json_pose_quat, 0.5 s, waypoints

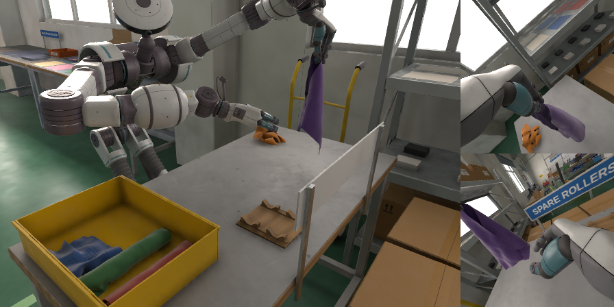R 773 39 1055, 20 87 -45, 97 -23 -2, 30, tips 21 33 153, 30 83 155, 6 84 155. L 867 209 1273, 0 0 -100, -26 -97 0, 0, tips 20 -50 154, 32 -63 155, 5 -62 154. Base. Camera 1386 -961 1465, -56 71 -42, 78 62 1
{"right": {"position": [0.773, 0.039, 1.055], "rotation": [0.331, -0.672, -0.523, -0.406], "gripper": 0.030, "thumb": [0.021, 0.033, 0.153], "index": [0.030, 0.083, 0.155], "middle": [0.006, 0.084, 0.155]}, "left": {"position": [0.867, 0.209, 1.273], "rotation": [0.000, 0.992, -0.129, -0.001], "gripper": 0.000, "thumb": [0.020, -0.050, 0.154], "index": [0.032, -0.063, 0.155], "middle": [0.005, -0.062, 0.154]}, "base": [0.000, 0.000, 0.000]}

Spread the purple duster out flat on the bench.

{"right": {"position": [0.804, 0.055, 1.036], "rotation": [0.418, -0.586, -0.532, -0.446]}, "left": {"rotation": [0.001, 0.992, -0.129, -0.001], "thumb": [0.025, -0.082, 0.140], "index": [0.028, -0.041, 0.145], "middle": [0.006, -0.054, 0.149]}}
